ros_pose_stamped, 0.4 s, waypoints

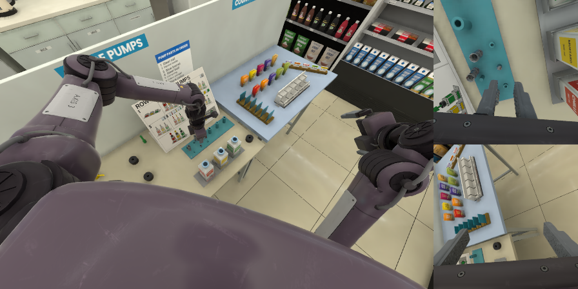R 494 -289 1192, 64 0 -77, -58 -65 -49, 110. L 501 236 895, 0 0 -100, -77 -64 0, 23. Base. Camera 119 21 1580, 47 15 -87, 31 -95 0
right_pose: {position: {x: 0.4940, y: -0.2892, z: 1.1917}, orientation: {x: -0.854, y: 0.391, z: -0.311, w: 0.143}}
right_gripper: {position: 0.1100}
left_pose: {position: {x: 0.5014, y: 0.2362, z: 0.8951}, orientation: {x: 0.906, y: -0.424, z: -0.001, w: 0.001}}
left_gripper: {position: 0.0234}
base: {forward: 0.0000, left: 0.0000, turn_left: 0.000}

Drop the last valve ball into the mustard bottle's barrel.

right_pose: {position: {x: 0.4938, y: -0.2893, z: 1.1917}, orientation: {x: -0.854, y: 0.391, z: -0.311, w: 0.143}}
left_pose: {position: {x: 0.5138, y: 0.2443, z: 0.8261}, orientation: {x: 0.938, y: -0.347, z: 0.001, w: -0.002}}
base: {forward: -0.0001, left: 0.0000, turn_left: 0.000}
